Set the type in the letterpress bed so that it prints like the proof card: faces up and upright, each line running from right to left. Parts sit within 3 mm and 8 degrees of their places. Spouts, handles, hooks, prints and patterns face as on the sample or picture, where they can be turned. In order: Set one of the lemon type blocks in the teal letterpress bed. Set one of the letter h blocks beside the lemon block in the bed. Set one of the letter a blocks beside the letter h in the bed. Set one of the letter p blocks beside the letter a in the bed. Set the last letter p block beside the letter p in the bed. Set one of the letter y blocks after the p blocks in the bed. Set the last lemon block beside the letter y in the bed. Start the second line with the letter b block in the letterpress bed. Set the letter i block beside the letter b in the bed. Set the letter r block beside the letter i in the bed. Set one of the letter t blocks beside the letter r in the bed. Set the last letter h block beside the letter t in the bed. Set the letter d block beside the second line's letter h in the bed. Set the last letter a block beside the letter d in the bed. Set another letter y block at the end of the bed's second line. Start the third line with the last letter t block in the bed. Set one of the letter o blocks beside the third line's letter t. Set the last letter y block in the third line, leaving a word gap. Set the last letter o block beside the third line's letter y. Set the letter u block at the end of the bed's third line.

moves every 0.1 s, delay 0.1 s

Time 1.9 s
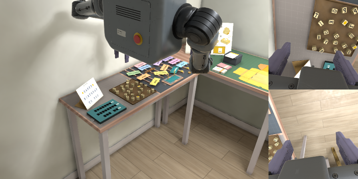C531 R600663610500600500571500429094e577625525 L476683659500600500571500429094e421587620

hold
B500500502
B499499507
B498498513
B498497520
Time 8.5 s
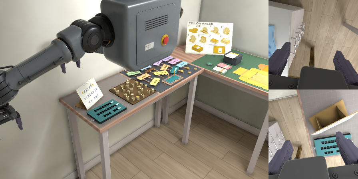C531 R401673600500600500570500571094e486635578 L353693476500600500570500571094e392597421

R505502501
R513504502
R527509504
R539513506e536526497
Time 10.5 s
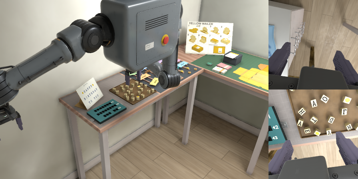C531 R500704616500600500570500571094e545655540 L353694476500600500570500571094e392597421

R507502502
hold
hold
hold
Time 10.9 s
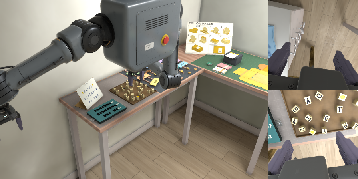C531 R502705617500600500570500571094e546654539 L353693476500600500570500571094e392597421

R500502499500496500460
R501506498500491500460
R502513496500483500460
R504520494500474500460
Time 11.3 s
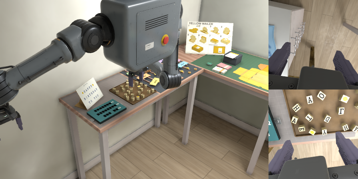C531 R502708616500600500559500581078e547654539 L353693476500600500570500571094e392597421

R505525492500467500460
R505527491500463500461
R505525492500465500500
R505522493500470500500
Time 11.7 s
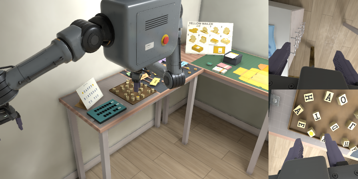C531 R505720612500600500505500600027e553654541 L353693476500600500570500571094e392597421

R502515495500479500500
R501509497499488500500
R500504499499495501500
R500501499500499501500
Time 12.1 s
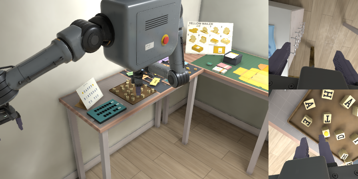C531 R505724611500600499489501599025e557654544 L353693476500600500570500571094e392597421

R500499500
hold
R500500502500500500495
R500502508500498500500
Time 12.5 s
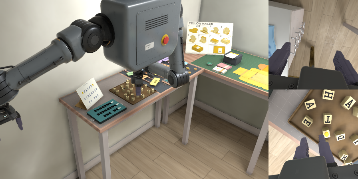C531 R505724611500600500488500599025e557654544 L353693476500600500570500571094e392597421

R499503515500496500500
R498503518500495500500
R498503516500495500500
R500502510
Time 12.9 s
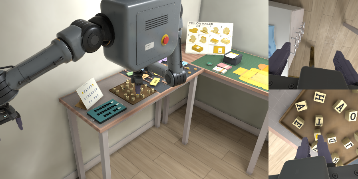C531 R504725618500600500482500598020e553656549 L353693476500600500570500571094e392597421

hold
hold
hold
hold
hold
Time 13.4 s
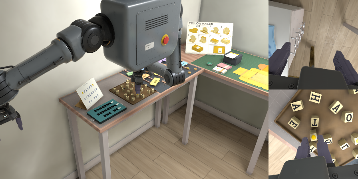C531 R505725619500600500481500598020e553656550 L353693476500600500570500571094e392597421

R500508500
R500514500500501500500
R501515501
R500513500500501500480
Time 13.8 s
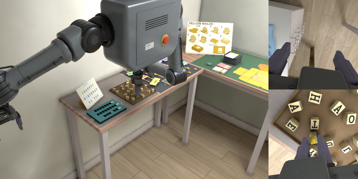C531 R505730619500600500482500598020e557656553 L353694476500600500570500571094e392597421

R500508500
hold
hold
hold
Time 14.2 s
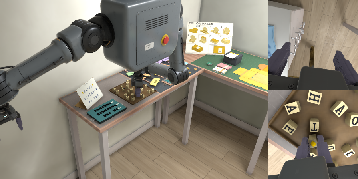C531 R505732619500600500483500599014e558655554 L353693476500600500570500571094e392597421

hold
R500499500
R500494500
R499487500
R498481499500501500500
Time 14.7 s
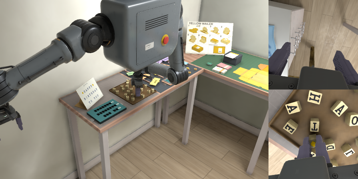C531 R505730619500600500483500599014e556656552 L353694476500600500570500571094e392597421

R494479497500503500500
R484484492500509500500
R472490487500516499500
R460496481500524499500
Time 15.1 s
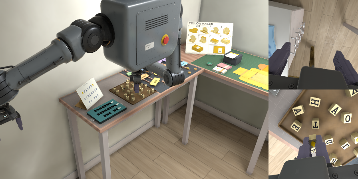C531 R497722615500600500497500600014e552656549 L353694476500600500570500571094e392597421

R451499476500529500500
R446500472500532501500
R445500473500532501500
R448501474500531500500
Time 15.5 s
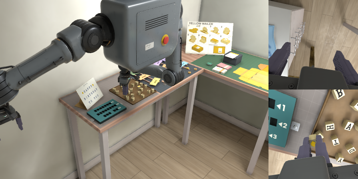C531 R478722605500600500537500593014e550657556 L353694476500600500570500571094e392597421

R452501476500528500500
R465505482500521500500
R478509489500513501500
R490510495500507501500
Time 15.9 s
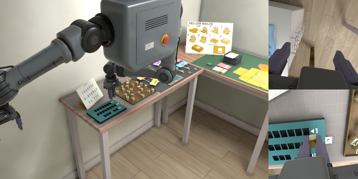C531 R460724596501600500568500573014e542657561 L353693476500600500570500571094e392597421

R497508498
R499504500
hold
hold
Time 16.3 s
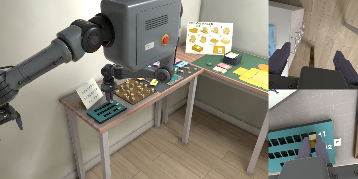C531 R458727595500600500571500570014e541657562 L353693476500600500570500571094e392597421

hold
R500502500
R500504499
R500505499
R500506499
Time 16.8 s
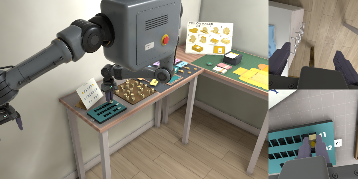C531 R458728595500600500571500571014e541657562 L353693476500600500570500571094e392597421

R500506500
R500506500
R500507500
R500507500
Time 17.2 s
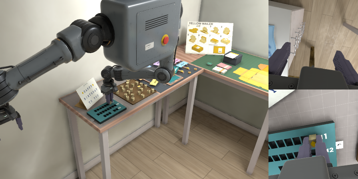C531 R458731595500600500571500571014e541657562 L353694476500600500570500571094e392597421

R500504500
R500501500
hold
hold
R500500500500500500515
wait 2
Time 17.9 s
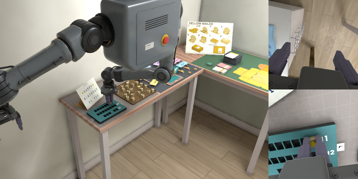C531 R458732595500600500571500571014e540657562 L353694476500600500570500571094e392597421

hold
hold
hold
R500497500
R500492500
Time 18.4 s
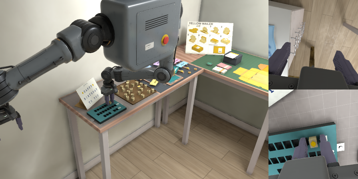C531 R458731595500600500571500571029e540657562 L353693476500600500570500571094e392597421

R502486502500498500500
R506482506500496500500
R514484514500492500500
R523492523500486500500
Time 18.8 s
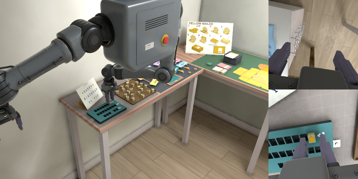C531 R460725597500600500568500574029e543657561 L353693476500600500570500571094e392597421

R529498530500482500500
R533499535500479500500
R533501534500479499500
R530503531500481499500
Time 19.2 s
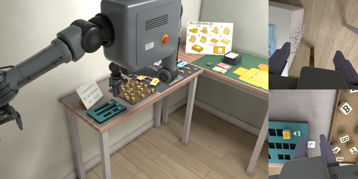C531 R473724611500600500544500590029e546657559 L353693476500600500570500571094e392597421

R523505525500485500500
R515505516500490500500
R507504507
R502501503501499500500
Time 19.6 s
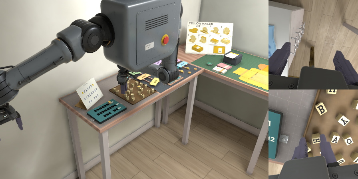C531 R482726620500600499525501597029e546657560 L353694476500600500570500571094e392597421

hold
R500500500500500500500
hold
hold
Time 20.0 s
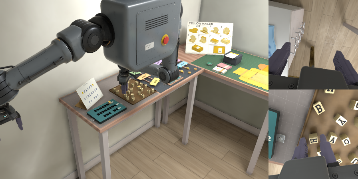C531 R482726620500600500525500597029e546657560 L353694476500600500570500571094e392597421

R500507500
R500513500
R500514500
R500512500500499500471
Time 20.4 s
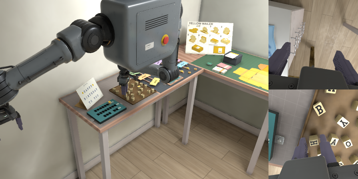C531 R482730620500600500525500597029e547657562 L353694476500600500570500571094e392597421

R501507500
hold
R500500499
hold
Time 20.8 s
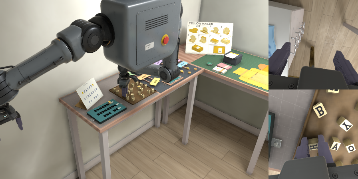C531 R482732620500600500524500597018e547657563 L353694476500600500570500571094e392597421

hold
hold
R500494500
R500487500
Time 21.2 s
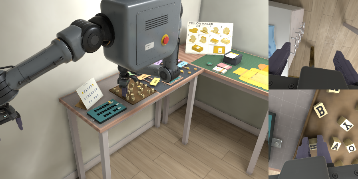C531 R482730620500600500524500597018e547657563 L353694476500600500570500571094e392597421

R499481499500499500500
R496479497500497500500
R489484490500490500500
R482491481500481499500
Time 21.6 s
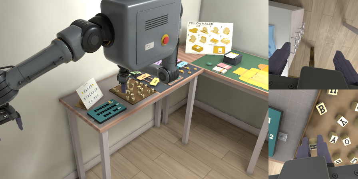C531 R479723617500600500513500599018e545657559 L353694476500600500570500571094e392597421

R473496473500473500500
R467498468500467500500
R464500464500464500500
R464500464499464500500
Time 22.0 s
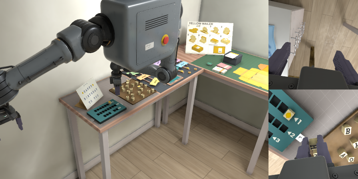C531 R466722604500600501470499595018e543657563 L353694476500600500570500571094e392597421

R467501467499466500500
R471502471499471500500
R480507480500480501500
R488511488500489501500
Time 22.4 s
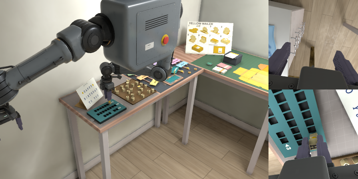C531 R454724592500600500433500574018e536657568 L353693476500600500570500571094e392597421

R497511496499495500500
R499509499
R500505500500500500500
hold
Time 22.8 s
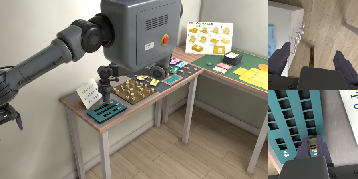C531 R453727590500600500429500571018e535657570 L353693476500600500570500571094e392597421

hold
R500500500
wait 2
R500502500
R500505500
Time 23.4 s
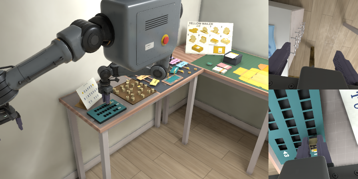C531 R453728590500600500429500571018e535656571 L353693476500600500570500571094e392597421

R500506500
R500506501
R501508501
R500509500e500499510
